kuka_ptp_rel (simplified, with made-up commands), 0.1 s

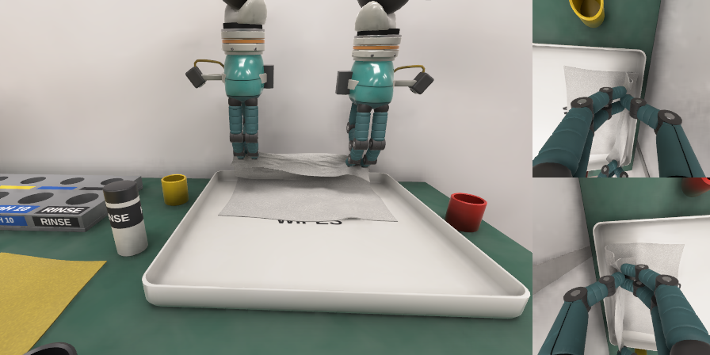R joints 107 52 -83 82 -90 78 56, 600 -150 887, 13 -1 -99, -99 4 -13, 0, tips 0 -4 141, 12 7 145, -12 5 145. L joints 114 35 -87 69 -86 77 56, 609 31 895, 14 0 -99, 99 -4 14, 0, tips 0 7 142, 12 -1 145, -12 -2 144. Torso joints 426. Base. Head 0 20. Camera 195 0 1000, 94 0 -34, 0 -100 0

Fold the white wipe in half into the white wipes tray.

R: PTP_REL {A1 -0.17, A2 -0.69, A3 0.22, A4 -1.43, A5 1.93, A6 1.60, A7 -1.28}
L: PTP_REL {A1 -0.42, A2 -0.10, A3 0.53, A4 -0.56, A5 1.60, A6 1.13, A7 -1.01}
